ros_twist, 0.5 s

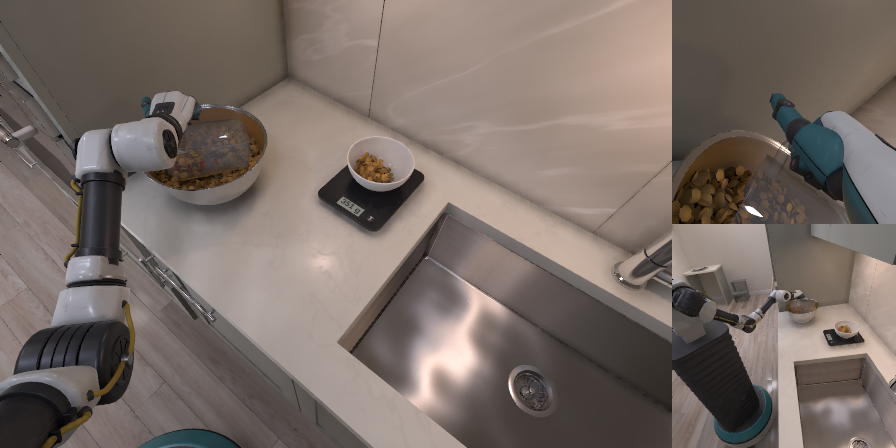R 720 -205 1050, 50 -7 -86, 87 5 49, 0, tips 66 95 79, 22 45 60, 5 46 58, -12 44 54, -29 46 54. Camera 91 -436 1550, 58 -10 -81, -11 -99 4

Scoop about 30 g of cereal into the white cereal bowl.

twist: {linear: {x: -0.005, y: -0.036, z: 0.039}, angular: {x: 1.03, y: -0.19, z: 0.00}}
gripper: {position: 0.000}
thumb: {thumb_x: 0.000, thumb_y: 0.000, thumb_z: 0.000}
index: {index_x: 0.002, index_y: -0.001, index_z: 0.000}
middle: {middle_x: 0.000, middle_y: 0.001, middle_z: 0.000}
ring: {ring_x: 0.000, ring_y: 0.000, ring_z: -0.003}
little: {little_x: 0.000, little_y: 0.000, little_z: 0.000}
